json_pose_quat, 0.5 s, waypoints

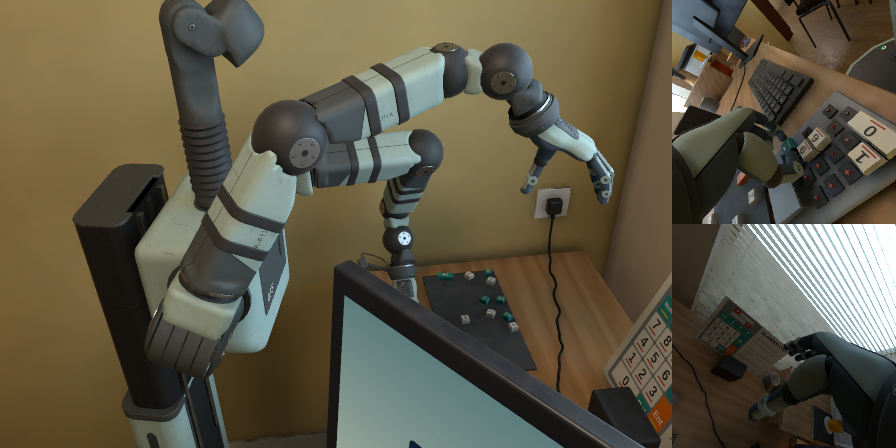R 562 15 564, 0 0 -100, 100 0 0, 81, tips 13 -10 103, 18 89 104, 3 90 105, -11 90 102. L 315 288 23, 1 0 -100, -26 96 0, 10, tips 15 -23 91, 15 -53 92, 6 -38 53, -9 -36 47. Base. Camera 402 -822 1065, -16 81 -56, 99 16 -6
{"right": {"position": [0.562, 0.015, 0.564], "rotation": [0.000, 0.707, 0.707, -0.001], "gripper": 0.081, "thumb": [0.013, -0.010, 0.103], "index": [0.018, 0.089, 0.104], "middle": [0.003, 0.090, 0.105], "ring": [-0.011, 0.090, 0.102]}, "left": {"position": [0.315, 0.288, 0.023], "rotation": [0.005, -0.133, 0.991, -0.001], "gripper": 0.010, "thumb": [0.015, -0.023, 0.091], "index": [0.015, -0.053, 0.092], "middle": [0.006, -0.038, 0.053], "ring": [-0.009, -0.036, 0.047]}, "base": [0.000, 0.000, 0.000]}

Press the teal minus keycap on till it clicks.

{"right": {"position": [0.563, 0.015, 0.564]}, "left": {"position": [0.316, 0.288, 0.031], "rotation": [0.005, -0.126, 0.992, 0.000], "gripper": 0.000, "thumb": [0.015, -0.028, 0.091], "index": [0.016, -0.044, 0.092], "middle": [0.006, -0.037, 0.063], "ring": [-0.009, -0.034, 0.056]}, "base": [0.001, 0.000, -0.001]}
